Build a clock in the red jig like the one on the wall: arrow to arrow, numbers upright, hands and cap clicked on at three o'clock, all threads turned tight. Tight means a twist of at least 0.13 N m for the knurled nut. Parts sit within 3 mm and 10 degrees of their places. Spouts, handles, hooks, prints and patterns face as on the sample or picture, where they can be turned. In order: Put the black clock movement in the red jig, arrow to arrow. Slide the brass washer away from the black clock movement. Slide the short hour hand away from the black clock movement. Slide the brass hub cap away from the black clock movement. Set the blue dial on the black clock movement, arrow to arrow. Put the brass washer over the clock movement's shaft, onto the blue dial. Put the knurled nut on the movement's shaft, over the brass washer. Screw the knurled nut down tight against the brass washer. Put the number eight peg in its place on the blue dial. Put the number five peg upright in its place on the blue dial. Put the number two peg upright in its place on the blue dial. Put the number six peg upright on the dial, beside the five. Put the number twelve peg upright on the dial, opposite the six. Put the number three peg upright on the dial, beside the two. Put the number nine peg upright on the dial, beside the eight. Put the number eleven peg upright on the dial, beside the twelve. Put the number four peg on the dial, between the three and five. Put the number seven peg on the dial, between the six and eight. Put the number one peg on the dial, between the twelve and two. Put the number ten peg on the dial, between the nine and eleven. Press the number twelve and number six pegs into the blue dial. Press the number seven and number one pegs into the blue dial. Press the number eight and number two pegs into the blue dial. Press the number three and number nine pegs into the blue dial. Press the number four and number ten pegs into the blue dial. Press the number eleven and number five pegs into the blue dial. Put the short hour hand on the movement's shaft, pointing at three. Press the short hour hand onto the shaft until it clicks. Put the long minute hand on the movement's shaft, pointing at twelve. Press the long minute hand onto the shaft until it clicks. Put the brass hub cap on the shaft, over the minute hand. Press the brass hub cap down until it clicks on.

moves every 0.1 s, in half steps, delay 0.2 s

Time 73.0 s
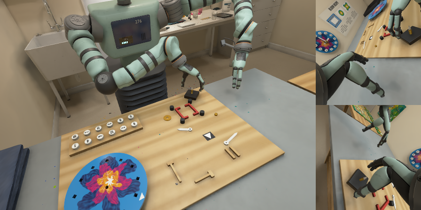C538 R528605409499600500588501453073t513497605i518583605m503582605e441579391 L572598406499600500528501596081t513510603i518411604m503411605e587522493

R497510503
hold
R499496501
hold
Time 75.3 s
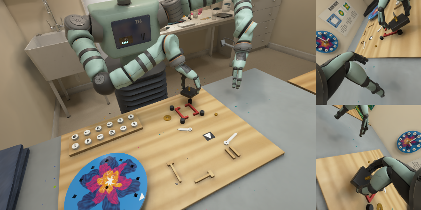C538 R522599392500600501563500423051t513506605i517569605m503570605e438577388 L572598406499600500528500596081t513510603i518411604m503411605e587522493

R485522467500524500500
R493524490500510500500
R497514500
hold
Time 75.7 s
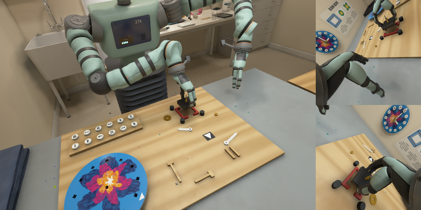C538 R519603382500600501541500409051t513506605i517569605m503570605e437576387 L572598406499600500528501596081t513510603i518411604m503411605e587521493

hold
R497502500495500486500
R496506498489500474500
R493506501490500471500
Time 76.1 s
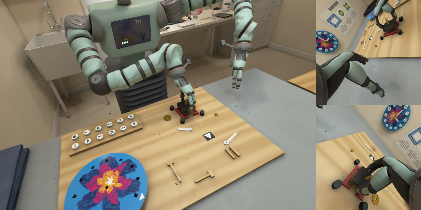C538 R519605381502600500540499408051t513506605i517569605m503570605e435578387 L572598406499600500528501596081t513510603i518411604m503411605e587521493

R490506504494500476500
R489504505498500486500
R490502504502500496500
R493502501507500504500
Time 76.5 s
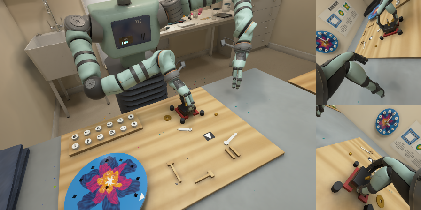C538 R518607381519598494538487409051t513506605i517569605m503570605e429581386 L572598406500600500528501596081t513510603i518411604m503411605e587522493

R496500498513498507500
R497500497515496508500
R497502497515496508500
R499500499508498509500
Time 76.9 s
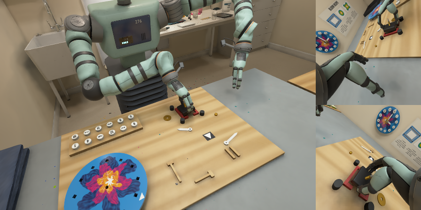C538 R518608381518598500540493408051t513507604i517570605m503570605e428581386 L572598406499600500528501596081t513510603i518411604m503411605e587522493

R501500499500500514500
R501502501494500517500
R503502503492502515500e528484504
R503502503494502514500
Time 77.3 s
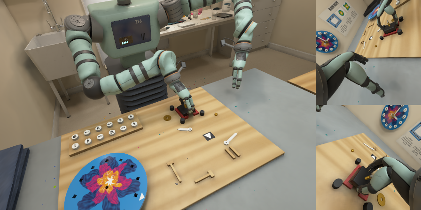C538 R518609381509600504541500409051t513507604i518570605m504570605e432579386 L572598406500600500528501596081t513510603i518411604m503411605e587521493

R503502503494500511500
R500504503
R499502501
hold
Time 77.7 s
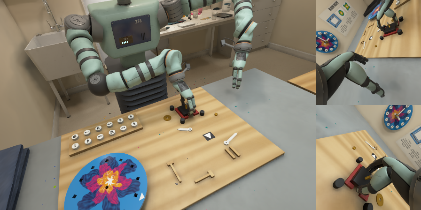C538 R519611381500600499541499409051t513507604i517570605m503570605e436577387 L572598406499600500528500596081t513510603i518411604m503411605e587521493

hold
Rt499520498i500486499
hold
Rt500510500i500493500m500496500
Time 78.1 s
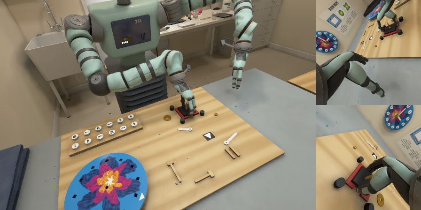C538 R519611381500600499541499409051t513507604i517570605m503570605e436577387 L572598406500600500528501596081t513510603i518411604m503411605e587521493

Rt501500500i499500500m500499500
Rt501499500i500501500m500501500
Rt501499500i500502500m500502500
Rt501499500i500502500m500503500
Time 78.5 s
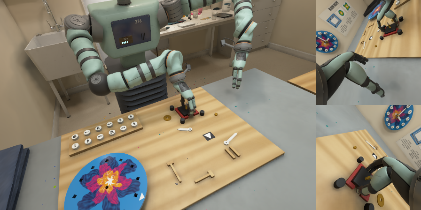C538 R519611381500600499541499409054t513504604i517571605m503571606e436577387 L572598406499600500528501596081t513510603i518411604m503411605e587521493

Rt500498500i500503500m500503500
Rt500493500i500508500m500508500
Rt500493500i500509500m500509500
Rt500495500
hold
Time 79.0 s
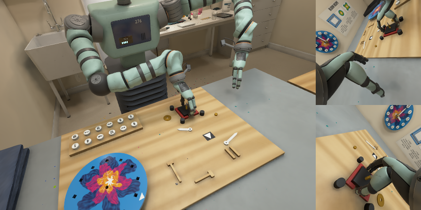C538 R519611381500600499541499409061t513502605i517575606m503575606e436577387 L572598406499600500528501596081t513510603i518411604m503411605e587521493

R499490501
R499476501
R499458501
R497446503
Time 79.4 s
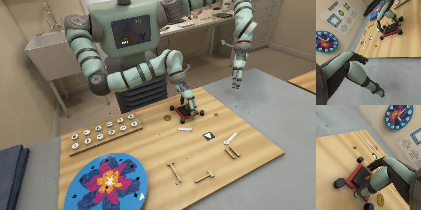C538 R519610381500600499541499409072t513497604i517581606m503582606e437577387 L572598406499600500528501596081t513510603i518411604m503411605e587521493

R497448503501500501500
R496458501
R497472500
hold
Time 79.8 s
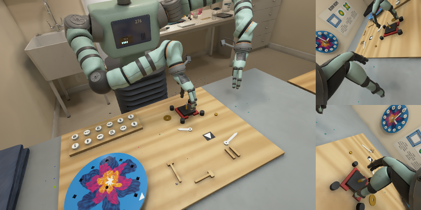C538 R519601381500600499541500409073t513497604i517581606m503582606e438574386 L572598406499600500528501596081t513510603i518411604m503411605e587521493

hold
hold
R497496503t504503501i501503499
Rt527518500i502513495m500508500
Rt546542489i503524489m500520498
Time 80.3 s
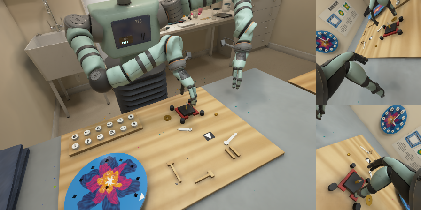C538 R519598381499600499541500409073t513497605i517582606m503582606e439573386 L572598406499600500528501596081t513510603i518411604m503411605e587521493

Rt543562473i504531482m500536488
Rt515569461i503527480m501536482
Rt490555466i502516486m501525484
Rt483532478
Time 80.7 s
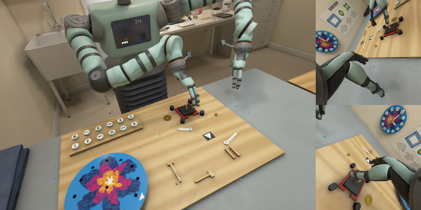C538 R519598381499600499541500409054t563544590i521610592m503610600e439573386 L572598406499600500528501596081t513510603i518411604m503411605e587521493

Rt489512492i499499501m500502498
Rt496497504i495481516m499483512
Rt495483511i492454525m499443516
Rt487471511i493431519m501417490
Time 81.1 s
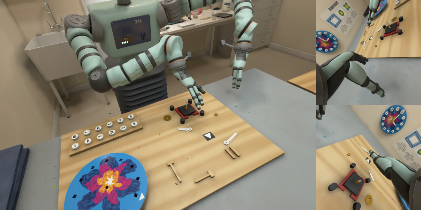C538 R519598381499600499541500409025t550586562i522620582m504627588e439573386 L572598406499600500528501596081t513510603i518411604m503411605e587521493

Rt477463503i497443508m502432465
Rt476468495i500465499m504465460
Rt482477495i501487498
Rt491490497i500496499m500498492
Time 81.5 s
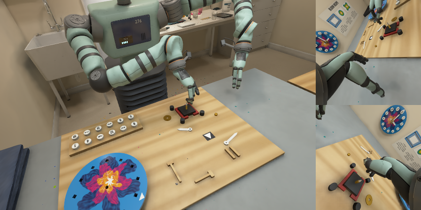C538 R519598381499600499541500409000t537561574i513557608m504545586e439573386 L572598406499600500528501596081t513510603i518411604m503411605e587521493

Rt496497498
R487496498t497497499i501496499m500500499
R471496492
R447496484
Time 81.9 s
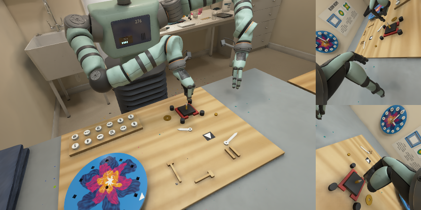C538 R519598381499600499541500409000t520540569i514544606m505537563e439573386 L572598406499600500528501596081t513510603i518411604m503411605e587521493

R423496474e429508474
R416508472501500499500
R426528477
R447540484
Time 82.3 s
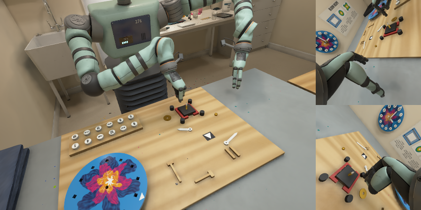C538 R506598376500600499541499409000t517537568i515541605m505537563e424576381 L572598406499600500528501596081t513510603i518411604m503411605e587521493

R475538494
R493524498
R499510501
R499500501
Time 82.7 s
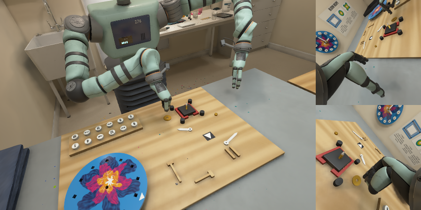C538 R497606373500600500541500409000t517537568i515541605m505537563e415580382 L572598406500600500528501596081t513510603i518411604m503411605e587521493

hold
hold
R499514501
R497530500
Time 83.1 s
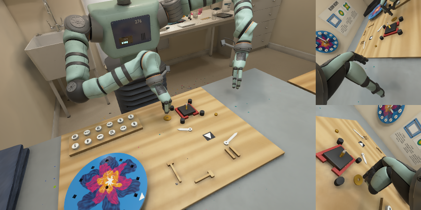C538 R497607373500600500541500409000t517537568i515541605m505537563e415580382 L572598406500600500528501596081t513510603i518411604m503411605e587521493

R497528500
R497518500
R497508503
R496504501
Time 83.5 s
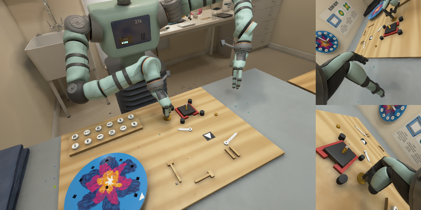C538 R497613373500600500541500409000t517537568i515540605m505537563e414582383 L572598406499600500528500596081t513510603i518411604m503411605e587521493

R489504497
R480504491
R474504487
R468502484500502500500
